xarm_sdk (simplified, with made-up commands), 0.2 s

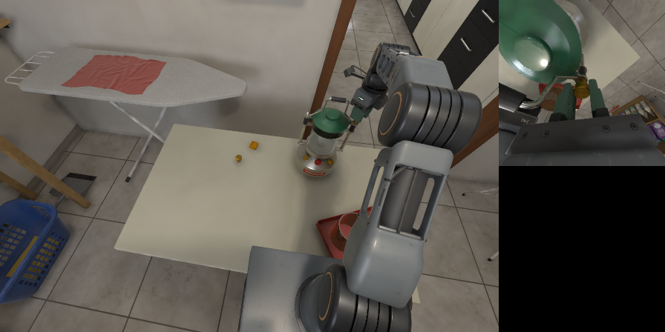R 615 -92 290, 0 0 -100, 73 -68 0, 25. Base. Camera 11 177 812, 56 8 -83, 15 -99 0
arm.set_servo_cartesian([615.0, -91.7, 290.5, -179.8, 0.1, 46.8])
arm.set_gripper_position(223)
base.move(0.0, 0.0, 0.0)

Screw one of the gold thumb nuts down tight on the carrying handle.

arm.set_servo_cartesian([615.0, -91.7, 290.4, -179.8, 0.1, 17.8])
arm.set_gripper_position(4)
